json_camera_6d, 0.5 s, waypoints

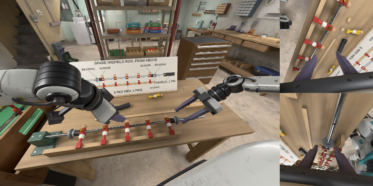R 215 117 493, -69 60 41, 17 68 -71, 61. L -100 87 405, 18 41 89, -71 -58 41, 70. Base. Head -22 42. Camera 1358, 0 -74 -67
{"right": {"position": [0.215, 0.117, 0.493], "rotation": [0.705, 0.418, 0.573, 0.173, 0.682, -0.711], "gripper": 0.061}, "left": {"position": [-0.100, 0.087, 0.405], "rotation": [-0.681, 0.708, -0.186, -0.710, -0.576, 0.405], "gripper": 0.070}, "base": [0.000, 0.000, 0.000], "head": [-0.383, 0.732]}

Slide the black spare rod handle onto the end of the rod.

{"right": {"position": [0.158, 0.088, 0.497], "rotation": [0.553, -0.107, 0.826, 0.595, 0.745, -0.302], "gripper": 0.050}, "left": {"position": [-0.121, 0.117, 0.348], "rotation": [-0.721, 0.475, -0.505, -0.693, -0.485, 0.533], "gripper": 0.070}, "base": [0.000, 0.000, 0.000], "head": [-0.381, 0.732]}
